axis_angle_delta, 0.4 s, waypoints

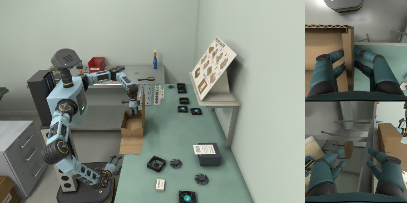R 338 -287 726, 35 90 -26, 9 24 97, 53, tips 19 -34 131, 19 35 131, -19 34 131, -19 -34 131. L 455 91 834, 0 0 -100, 10 99 0, 4, tips 19 0 126, 19 -20 128, -19 -20 128, -19 0 126. Base. Camera 509 -1251 1698, 6 87 -49, 100 -8 -3

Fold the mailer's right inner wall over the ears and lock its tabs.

right position: 1.5 1.0 5.6; rotation: -0.88 0.28 0.39 16.7; gripper: 5.3; thumb: 0.0 -0.1 -0.1; index: 0.0 0.0 0.0; middle: 0.0 0.0 0.0; ring: 0.0 -0.1 0.0
left position: 0.0 -0.3 -0.8; rotation: 0.73 0.67 -0.12 0.4; gripper: 0.0; thumb: 0.0 -0.7 -0.4; index: 0.0 0.9 -0.2; middle: 0.0 0.9 -0.2; ring: 0.0 -1.2 -0.6
base: 0.0 0.0 0.0
